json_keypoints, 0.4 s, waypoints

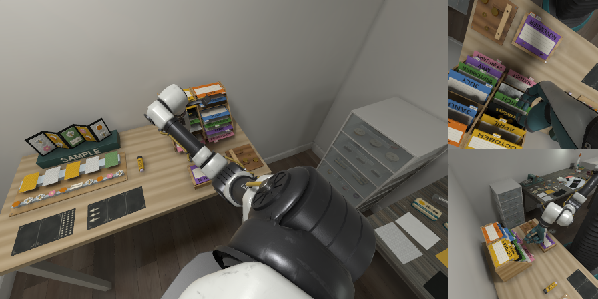R 543 -488 205, 68 -60 -42, -31 28 -91, 12, tips 15 33 124, 24 60 125, 7 61 125, -10 40 66, -21 39 60. Base. Head -55 48. Camera 37 -69 710, 39 -55 -74, -82 -58 0
{"arm": {"points": [461.5, -415.5, 255.2, 547.7, -492.5, 219.4, 537.8, -483.4, 190.2], "thumb": [14.9, 33.4, 124.2], "index": [23.8, 60.4, 125.1], "middle": [6.6, 60.6, 125.4], "ring": [-9.8, 40.5, 66.1], "little": [-21.5, 38.7, 59.8]}, "base": [0.0, 0.0, 0.000], "head": [-0.956, 0.836]}

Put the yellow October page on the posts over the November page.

{"arm": {"points": [532.4, -449.7, 271.1, 618.1, -526.5, 233.3, 607.5, -517.0, 204.1], "thumb": [14.8, 33.2, 124.2], "index": [23.8, 60.5, 125.0], "ring": [-9.9, 40.8, 65.9], "little": [-21.3, 38.6, 59.9]}, "base": [0.1, 0.1, 0.000]}
